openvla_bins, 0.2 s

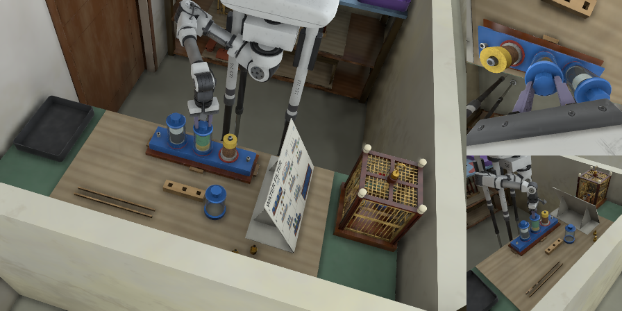R -119 -125 1609, -7 60 80, -97 16 -20, 41. Base. Camera 1446, 7 -60 -80

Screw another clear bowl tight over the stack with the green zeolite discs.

128 128 128 128 128 128 124 128 128 128
